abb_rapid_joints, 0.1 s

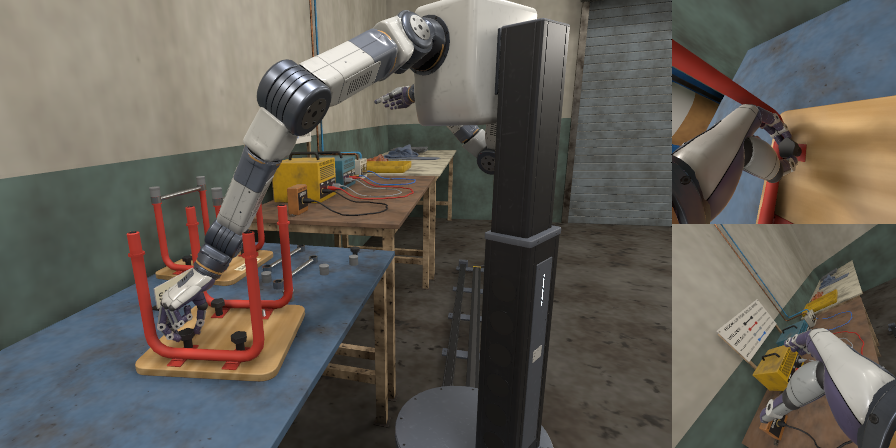R joints 14 23 -10 135 -10 -69 106, 569 -231 1261, 85 46 -25, 50 -86 11, 96, tips 15 -12 123, 21 106 124, 4 106 125, -13 107 122, -28 104 102. L joints -26 71 -25 73 18 -34 115, 250 707 781, -1 0 -100, -28 -96 0, 25, tips 16 -27 124, 24 -68 125, 6 -66 125, -10 -41 58, -21 -40 53. Torso joints 852. Base. Camera -559 958 1201, 74 -62 -25, -65 -76 -4
T_ROB_R: MoveAbsJ [13.7,23.2,-9.8,135.4,-9.5,-68.9,106.3], vmax, fine, tool0;
T_ROB_R: g_MoveTo 96.0;
T_ROB_R: Set_thumb [14.9,-12.0,123.1];
T_ROB_R: Set_index [21.1,105.7,124.2];
T_ROB_R: Set_middle [3.9,106.3,125.3];
T_ROB_R: Set_ring [-12.5,106.7,121.6];
T_ROB_R: Set_little [-28.1,104.4,102.2];
T_ROB_L: MoveAbsJ [-26.3,70.9,-24.7,72.7,18.0,-34.4,115.0], vmax, fine, tool0;
T_ROB_L: g_MoveTo 24.7;
T_ROB_L: Set_thumb [16.3,-27.1,123.7];
T_ROB_L: Set_index [23.5,-67.6,125.3];
T_ROB_L: Set_middle [6.4,-66.0,125.4];
T_ROB_L: Set_ring [-9.5,-40.7,58.1];
T_ROB_L: Set_little [-21.4,-40.3,53.0];
Set_torso [851.8];
Set_base [0.0,0.0,0.0];

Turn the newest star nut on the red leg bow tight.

T_ROB_R: MoveAbsJ [13.6,23.3,-9.7,135.4,-9.5,-68.9,106.3], vmax, fine, tool0;
T_ROB_L: MoveAbsJ [-27.0,71.1,-24.4,72.6,17.3,-32.8,115.4], vmax, fine, tool0;
T_ROB_L: g_MoveTo 11.5;
T_ROB_L: Set_thumb [16.3,-26.0,123.7];
T_ROB_L: Set_ring [-9.5,-40.4,59.6];
T_ROB_L: Set_little [-20.9,-39.9,53.4];
